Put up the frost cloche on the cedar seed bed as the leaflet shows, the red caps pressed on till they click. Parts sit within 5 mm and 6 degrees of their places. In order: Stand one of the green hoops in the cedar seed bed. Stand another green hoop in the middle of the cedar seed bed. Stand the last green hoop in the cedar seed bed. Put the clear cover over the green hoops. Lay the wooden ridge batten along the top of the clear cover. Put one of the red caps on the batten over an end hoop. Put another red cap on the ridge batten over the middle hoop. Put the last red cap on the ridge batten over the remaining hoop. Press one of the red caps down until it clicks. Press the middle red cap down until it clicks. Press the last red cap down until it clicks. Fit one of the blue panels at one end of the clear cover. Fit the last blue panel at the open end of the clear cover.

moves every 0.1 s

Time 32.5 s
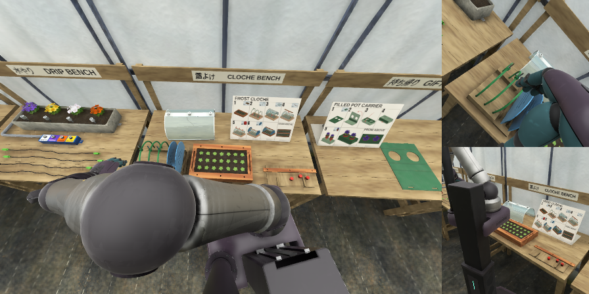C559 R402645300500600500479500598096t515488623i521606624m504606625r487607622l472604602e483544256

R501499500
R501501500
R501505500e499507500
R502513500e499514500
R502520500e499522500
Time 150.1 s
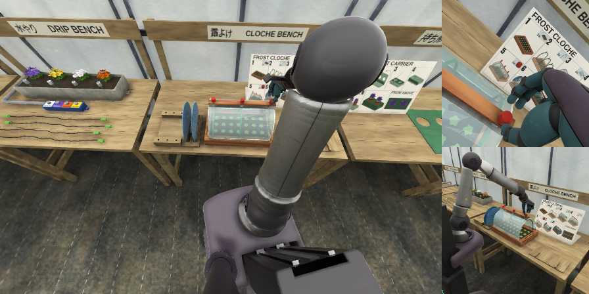C560 R561633395499600502494498600030t515524624i524569625m507569625r490540566l479539560e538533300

R503495499505476502500
R503496499505476503500
R502496498505475503500
R502496498505476503500
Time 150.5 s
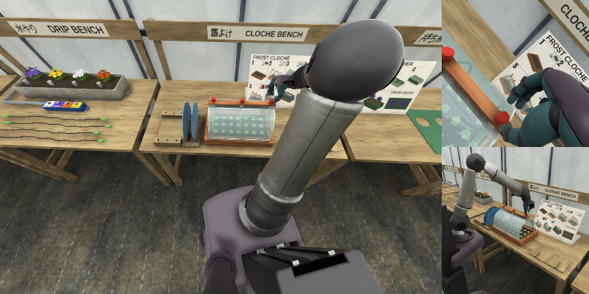C560 R562632395495600506467492594030t515524624i524569625m507569625r490540566l479539560e544534301

R502496498505475503500
R502497498505476503500
R503497498505476503500
R502497498505476502500
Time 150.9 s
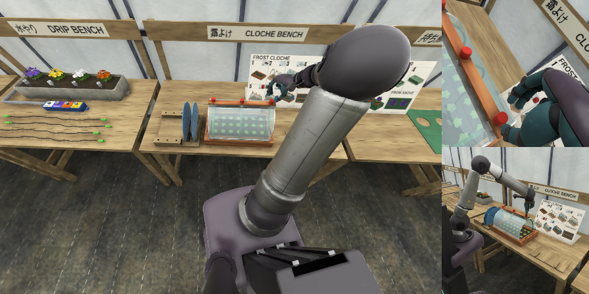C560 R562631395490599510443486581030t515524624i524569625m507569625r490540566l479539560e550536304

R503496499505476502500
R502496499504476502500
R503497498504477503500
R502497498503480503500
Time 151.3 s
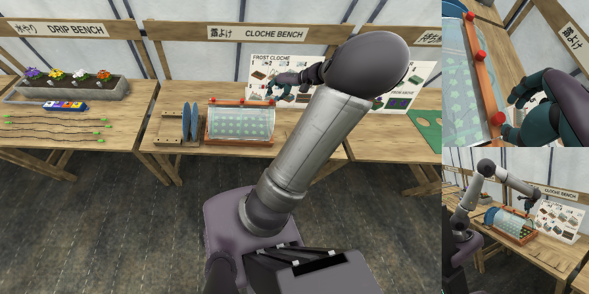C560 R563630395485598511424481562030t515524624i524569625m507569625r490540566l479539560e556540308

R502498498503484502500
R500498499502490501500
R500499499
hold
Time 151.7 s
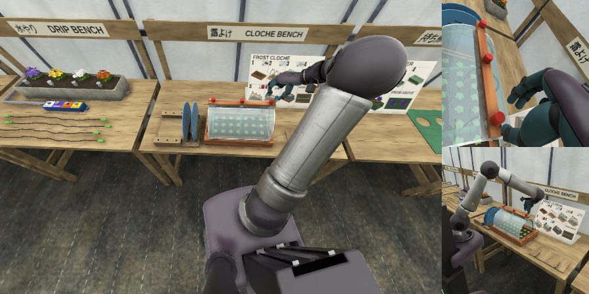C560 R563629395482598511418479553030t515524624i524569625m507569625r490540566l479539560e559542310

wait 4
R499499499
R498499499
hold
hold
hold
